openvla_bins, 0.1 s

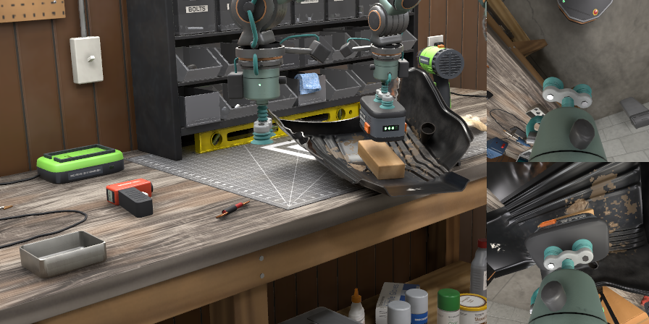R 311 -129 1732, 2 92 38, -12 -38 92, 0. L 29 -34 1137, 4 97 24, -11 24 -96, 40. Camera 462, -4 -97 -24

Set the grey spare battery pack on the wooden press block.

128 137 131 128 128 128 0 128 128 128 128 128 128 255
